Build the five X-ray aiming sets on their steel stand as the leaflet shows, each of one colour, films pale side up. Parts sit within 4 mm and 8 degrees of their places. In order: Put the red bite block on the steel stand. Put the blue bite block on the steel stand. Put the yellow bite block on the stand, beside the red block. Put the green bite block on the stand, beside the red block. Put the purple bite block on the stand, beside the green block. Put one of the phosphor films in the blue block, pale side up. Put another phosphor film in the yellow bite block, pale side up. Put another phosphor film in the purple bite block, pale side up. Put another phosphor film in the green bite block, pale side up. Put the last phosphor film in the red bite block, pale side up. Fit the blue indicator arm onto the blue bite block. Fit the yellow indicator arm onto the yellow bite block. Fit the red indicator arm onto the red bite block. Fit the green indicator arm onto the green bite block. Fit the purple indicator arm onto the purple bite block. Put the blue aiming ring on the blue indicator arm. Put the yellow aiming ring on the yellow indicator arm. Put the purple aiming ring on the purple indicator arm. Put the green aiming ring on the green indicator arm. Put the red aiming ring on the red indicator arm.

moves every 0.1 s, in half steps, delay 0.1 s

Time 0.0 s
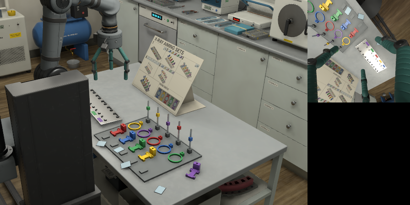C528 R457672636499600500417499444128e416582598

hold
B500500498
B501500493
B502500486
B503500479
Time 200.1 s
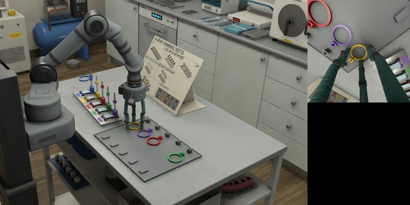C528 R482732637500600500419500441057e445613629

hold
hold
hold
hold
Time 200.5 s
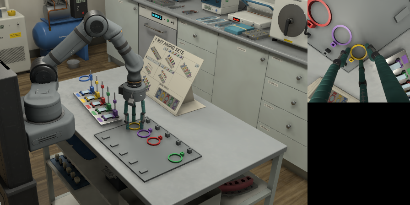C528 R482732637500600500419500441057e445613629

hold
R500470500
R500436500
R500400500
R498374502
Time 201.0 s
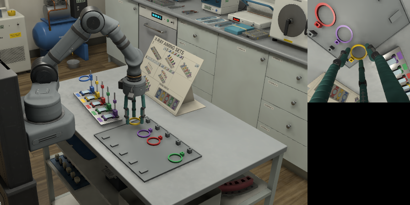C528 R482722637500600500419500441057e442609628

R488366514
R471376532500502502500
R445406563500504502500e428476510
R421436590500504502500
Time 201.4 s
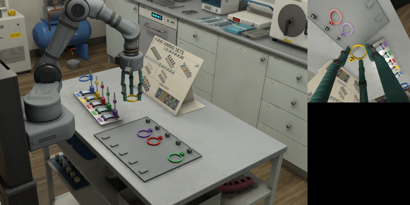C528 R476693645500600501418501442057e424596627

R408466604498504502500
R406484610500506502500
R406498610502506502500
R404504610502504500500
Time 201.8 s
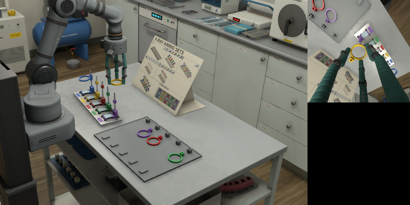C528 R456688668500600499416500446057e412595634

R403508612502504500500
R404512610504504501500
R413518601504504503500e467526548
R425522586504504503500
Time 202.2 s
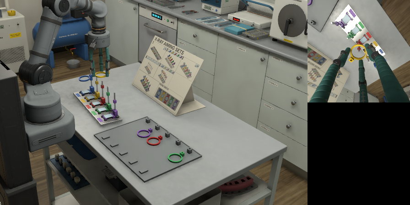C528 R436691691500600499414500449057e404599645

R447526561
R469528536
R488518514502500500500
hold
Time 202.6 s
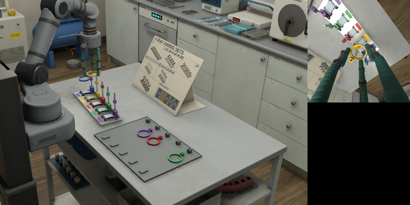C528 R427696700500600500414500450057e402603650

hold
hold
hold
R488506502500504500500
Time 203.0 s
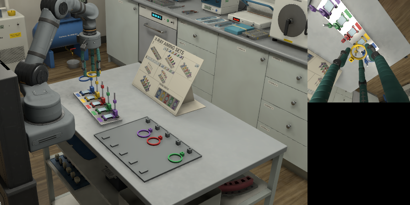C528 R427696700500600500414500450057e401603650

R477510503500506500500
R481506503
R494502501
hold
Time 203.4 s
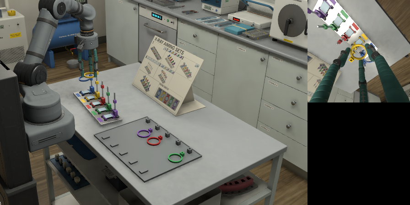C528 R424697700500600500412500452057e399603650

hold
hold
R498502500
R500506500
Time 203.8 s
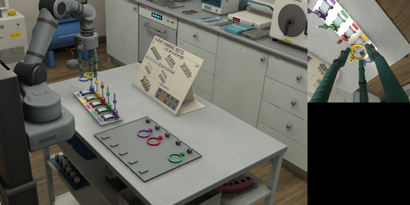C528 R424697700500600500412500452057e400603650

R500510500
R500510500
R500510500
R500510500
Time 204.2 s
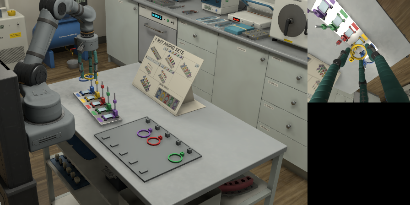C528 R424699700500600500412500452057e400604651

R500512500
R500512502
R500510502
R498510500
